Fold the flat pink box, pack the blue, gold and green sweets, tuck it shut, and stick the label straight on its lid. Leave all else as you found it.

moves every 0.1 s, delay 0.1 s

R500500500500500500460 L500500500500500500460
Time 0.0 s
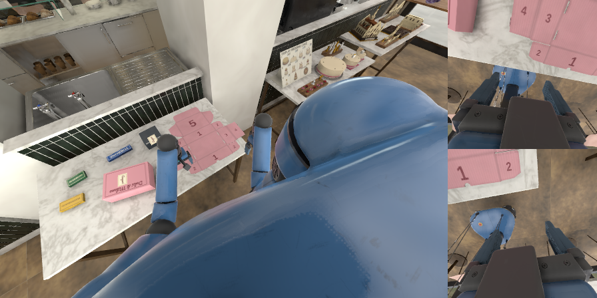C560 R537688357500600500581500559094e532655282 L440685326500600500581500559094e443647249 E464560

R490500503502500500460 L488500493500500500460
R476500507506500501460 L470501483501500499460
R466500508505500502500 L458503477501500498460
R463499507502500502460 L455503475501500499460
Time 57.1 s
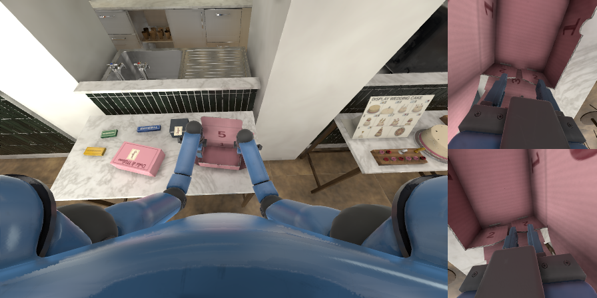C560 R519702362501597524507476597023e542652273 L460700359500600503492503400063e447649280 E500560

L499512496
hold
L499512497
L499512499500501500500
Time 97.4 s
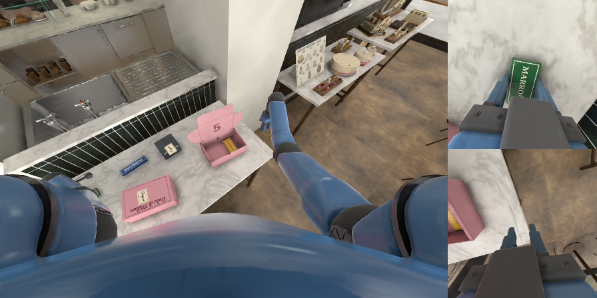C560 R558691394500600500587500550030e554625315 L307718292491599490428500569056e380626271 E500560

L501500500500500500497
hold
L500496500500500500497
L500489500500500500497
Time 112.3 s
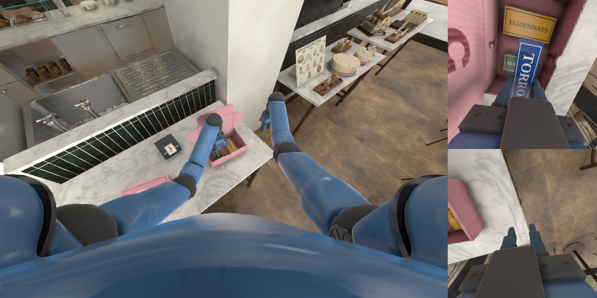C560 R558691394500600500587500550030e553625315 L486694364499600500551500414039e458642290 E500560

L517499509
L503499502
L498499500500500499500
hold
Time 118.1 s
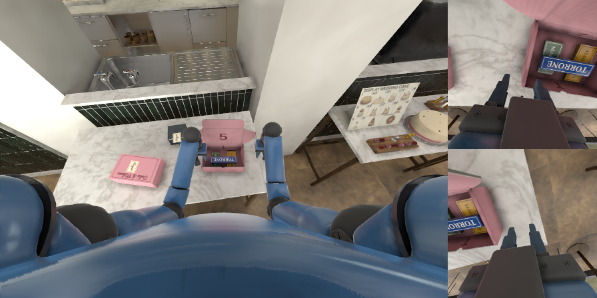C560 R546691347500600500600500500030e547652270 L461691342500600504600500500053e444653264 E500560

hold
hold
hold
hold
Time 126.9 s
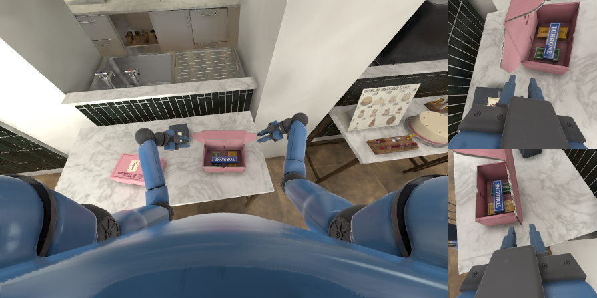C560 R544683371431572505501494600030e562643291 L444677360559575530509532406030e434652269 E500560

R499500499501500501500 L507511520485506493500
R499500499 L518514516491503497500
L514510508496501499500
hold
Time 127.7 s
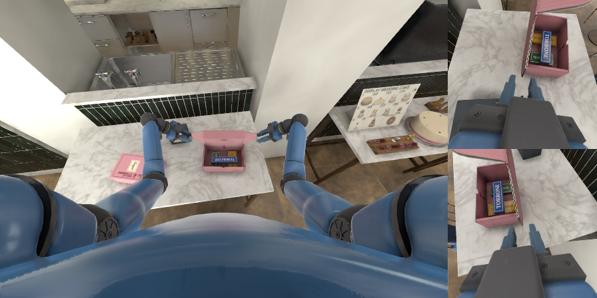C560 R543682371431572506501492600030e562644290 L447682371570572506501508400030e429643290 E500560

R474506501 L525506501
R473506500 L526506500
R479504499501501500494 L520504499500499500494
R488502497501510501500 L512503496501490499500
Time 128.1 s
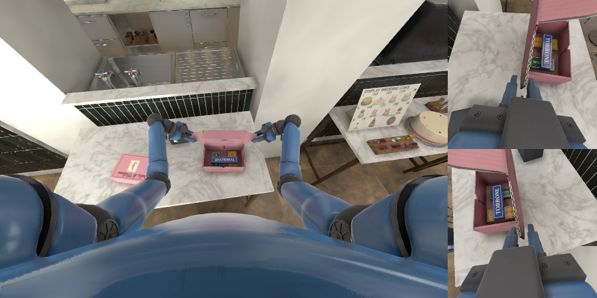C560 R534685371431572506501493600024e558645289 L455684371570572506501508400024e432644289 E500560

R496502493501520502494 L504501493501480498494
R498500491502524502500 L502500491501476498500
R498499491502524502496 L502499491502475498496
R497500492501524503500 L503500491502476497500
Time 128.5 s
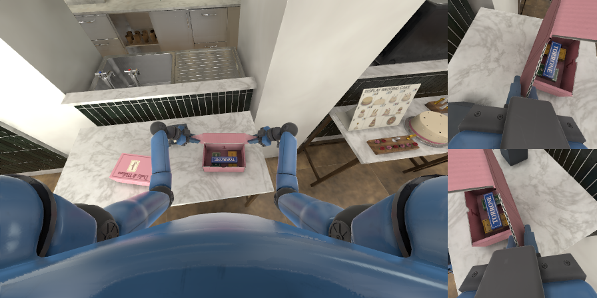C560 R531686368433570525526491596012e555650276 L458686368567570524526508404012e435650276 E500560

R497501493501525503497 L503501493501476497497
R496501494501525503500 L504501494501476497500
R496501494502524503500 L504501494501475497500
R495501494502524503500 L505501493501475497500
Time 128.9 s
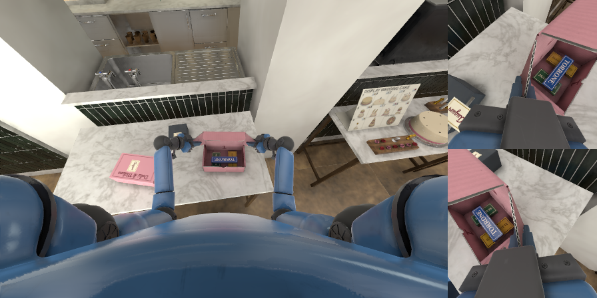C560 R529686365445567549560491579007e551655258 L460686365556567549559509420007e440655258 E500560

R495501494501524503500 L505501494501476497500
R494501494501524503500 L505501495501476497500
R494501495501524503500 L506501496501476497500
R493501497501524503500 L506501496501476497500
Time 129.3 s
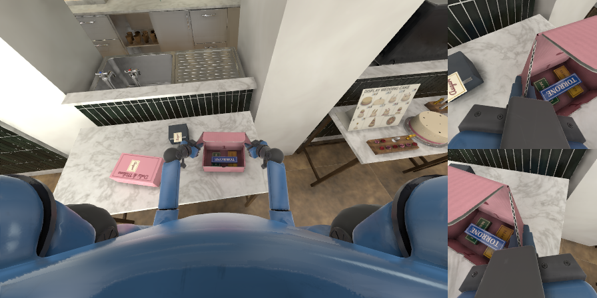C560 R527686363464564568585493552007e549655244 L462686363536564568585507448007e442655243 E500560

R493502497501524504500 L507501497501476496500
R492502498501523504500 L507501498501476496500
R492502498501523504500 L507501498500476496500
R492501499501523504500 L507501499500476496500
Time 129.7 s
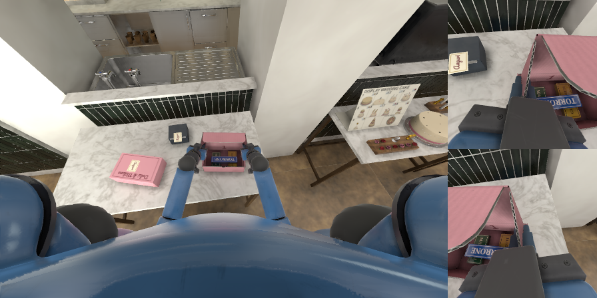C560 R524686362488561579599497517007e552655239 L465687361512561579599503483007e440655238 E500560

R493502499502522504500 L507501500502477496500
R495504497508515503500 L504503498508485497500
R498507495514506501500 L501506495514494499500
R500508492517500500500 L499508492517500500500
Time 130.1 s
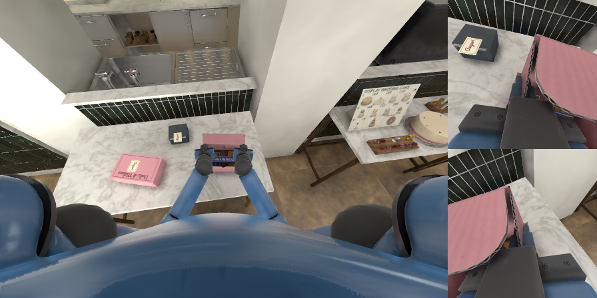C560 R521687360511555583599503485007e552655241 L468687360490555583599497515007e439655240 E500560

R501509492518498499500 L498508492518502501500
R502509494517497499500 L498508493518502502500
R502510495516497498500 L499509495516502502500
R503509496514496497500 L499508497514504503500
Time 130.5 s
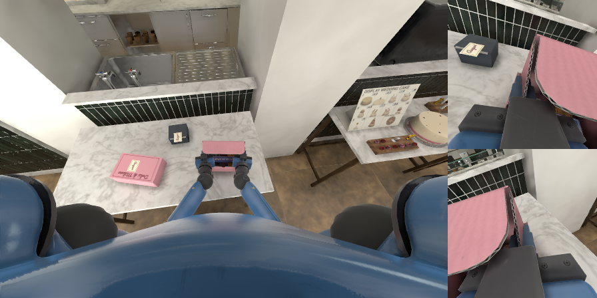C560 R521690358509531595599506489007e556654236 L468691358491530595599494512007e435654235 E500560

R504507497512494495500 L497506498512507505500
R503505497508494495500 L498504498508507505500
R502503498
hold
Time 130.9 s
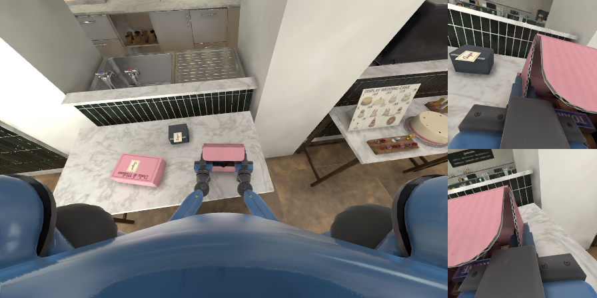C560 R522693356501513599600501499007e557654234 L467694356499512599600498502007e435654232 E500560

hold
R500500500500500500500
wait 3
R500500500500500500511
hold
hold
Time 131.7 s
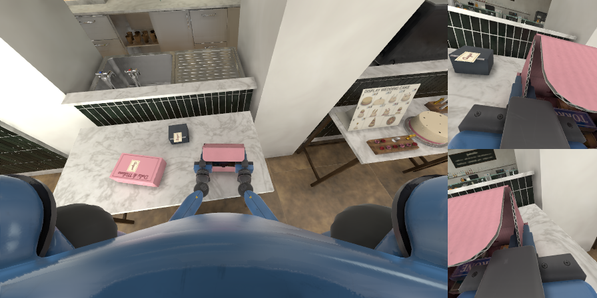C560 R522694356501512599600501499007e557654234 L467694356499512599600498502007e435654232 E500560

hold
R501499500 L500499500
R502499496500499499500
R502498490500498498500
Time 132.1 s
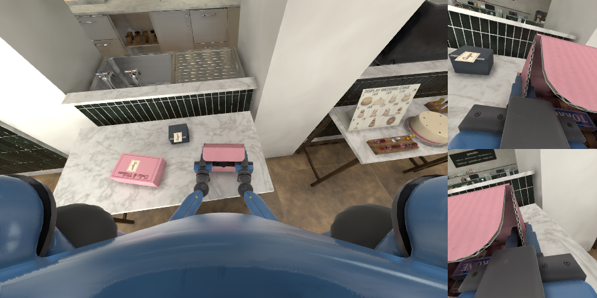C560 R522694356501512599600501499018e557654234 L467694356499513599600498501007e435654232 E500560

R502497478
R501496468
R500495462
R501495462500500500494
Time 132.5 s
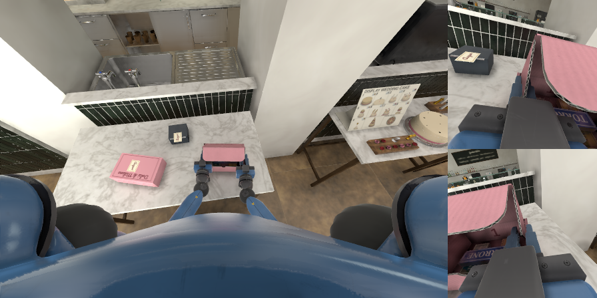C560 R523693347499512599600499501018e562652227 L467694356499513599600498501007e435654232 E500560

R507495474496499498500
R513494489492497496500
R517494496490496495500
R518494497489496495500
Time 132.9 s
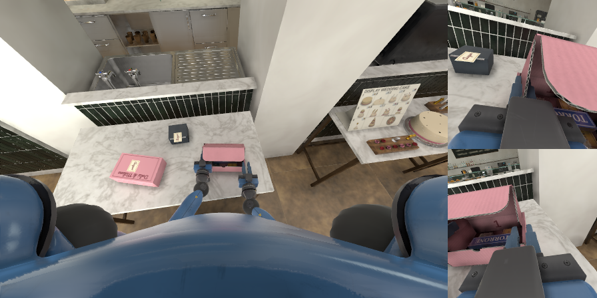C560 R526690335497519598600496503017e570648218 L467694356499513599600499502007e435654232 E500560

R514493500490496495500
R509493505492496496500
R507494509493497496500
R506494511493497496500
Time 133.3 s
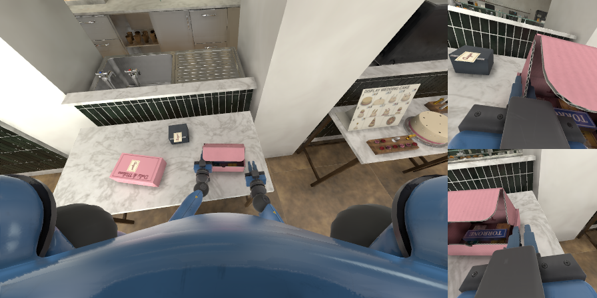C560 R532688336493534594599490511012e565646209 L467694356499513599600499502007e435654232 E500560

R506494511492497496500
R506493512491496496500
R505491521486494493500
R504488531480491490500
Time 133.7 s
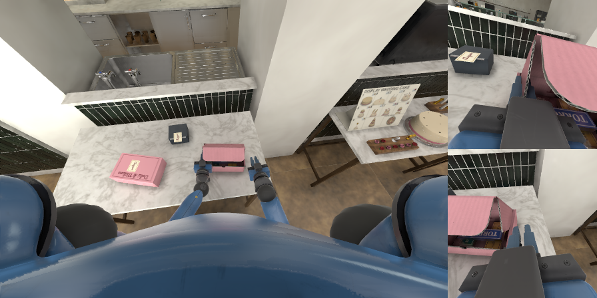C560 R535685341491545589598486517012e558648211 L467694356499513599600499502007e435654232 E500560

R501487536477490489500
R499487536476490489500
R491488533476490489500 L500500501501500500500
R480490527476491489500
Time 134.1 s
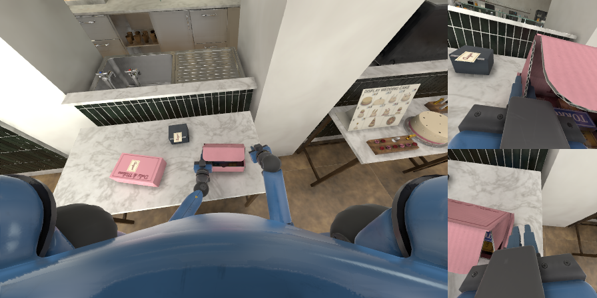C560 R535679356490572569591479536012e551655238 L467694356499513599600499502007e435654232 E500560

R469494518476491489500
R462497511477491489500
R458500505481493491500
R457503501487495494500 L500499500501500500511
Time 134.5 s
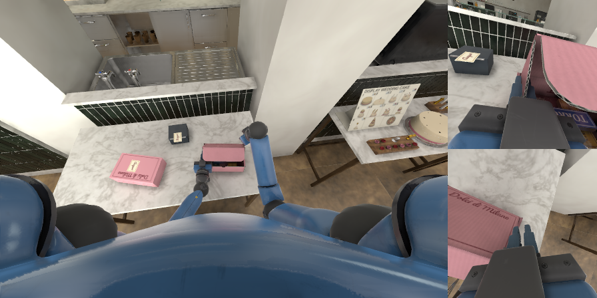C560 R523676365496593538580480556012e543652271 L467694356499512599600499501007e435654232 E500560

R458510496493497497500
R462515491
R476512492 L500499495500501501500
R490505496 L499498489500503502500
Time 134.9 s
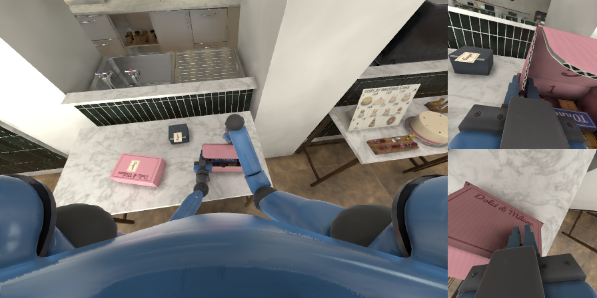C560 R504680363501597526576483562011e535648279 L467694356499512599600499501018e435654232 E500560

L498497479500502502500
L498496468500501501500
L498495462
L499494461500500500494
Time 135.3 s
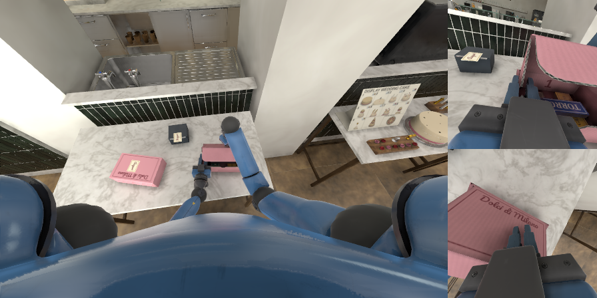C560 R502681363501597526576483562011e534648279 L466693347501513599600501498018e430652225 E500560

L503492464495499500500
L507489469489499500500
L510487472485500500500
L515482480482500500500
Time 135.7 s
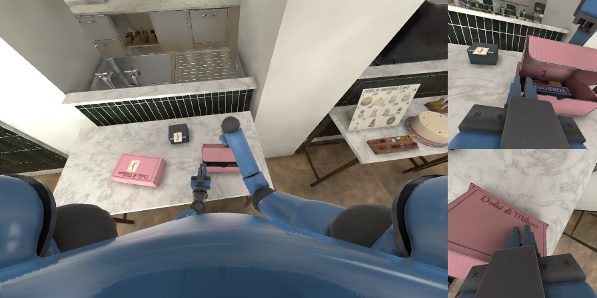C560 R502681363500597526577483562011e534648279 L467689331501521598600501499012e416648219 E500560

L521474491480499500500
L527469501478499500500
L532467508477500500500
L535478514476500500500
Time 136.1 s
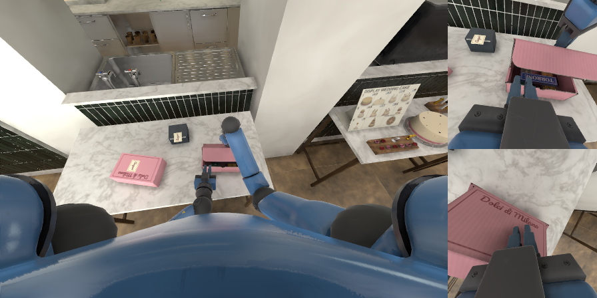C560 R502681363501597526577483562011e535648279 L476679326500549587600500500012e415648224 E500560

L538497520475500500500
L531506518481500500500
L514503509491500500500
R500501499
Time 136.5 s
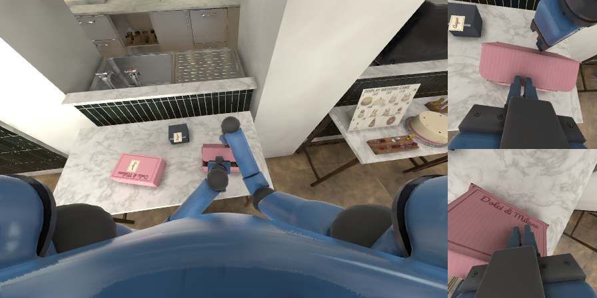C560 R502681363500597526577483562012e534648278 L491675333500575566600500500012e436655241 E500560

L499500499
hold
L500500500
hold
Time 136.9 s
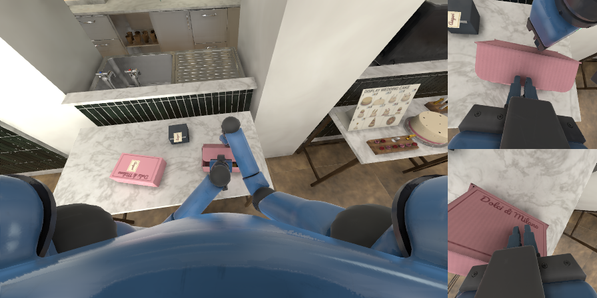C560 R502681363500597526577483562011e535648279 L492675333500577564600500500012e438655242 E500560

L500503500
R498501497 L498512499
R497501495 L497519499
R498502495 L498519500
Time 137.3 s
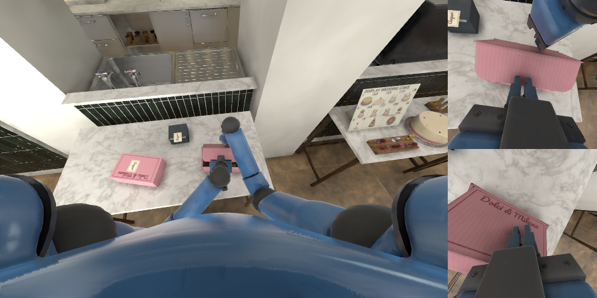C560 R502681362500597526577483562011e534648278 L491677333500577564600500500012e437655241 E500560

R499502496 L499517501
R500503495 L499516503
R500504495 L500516504
R500505494 L500517505
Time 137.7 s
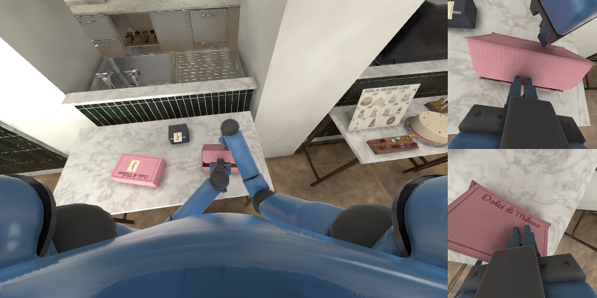C560 R501682360500597526577483562011e535649277 L491685334500577564600500500012e436655240 E500560

R500505493 L500517504
R500506492 L500515501
R500507491 L500514499
R500508492 L500513498
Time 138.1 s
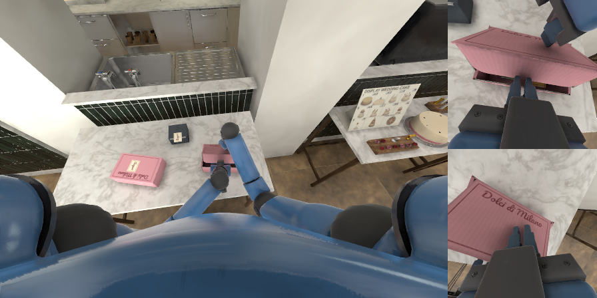C560 R501684358500596526577483562011e536650274 L491692335500577564600500500012e436655240 E500560

R500509493 L500510497
R500510493 L500506496
R500511493 L499501490
R500512494 L494497474
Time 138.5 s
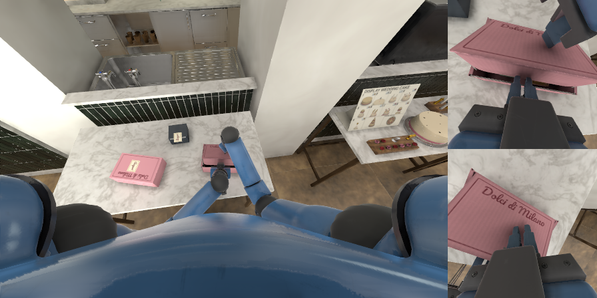C560 R501688355500596526577483562011e537651271 L491697334500577564600500500012e435655239 E500560

R500513494 L486495467
R500515495 L475493480
R500516495 L468491495
R500514496 L467491501
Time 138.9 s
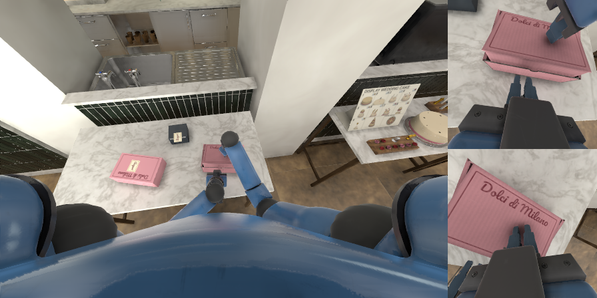C560 R501693353500596526577483562011e538652269 L485695323500577564600500500012e426653232 E500560

R500512498 L467491501
R500511498 L467491500
R500508499 L472492500
L485496500
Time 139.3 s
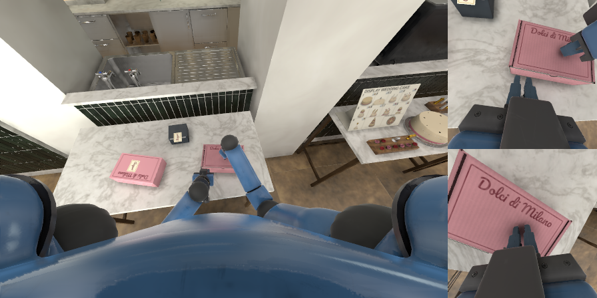C560 R501699352500597526577483562011e538652267 L470691323501577564600500500012e423650220 E500560

L496499500
hold
hold
hold
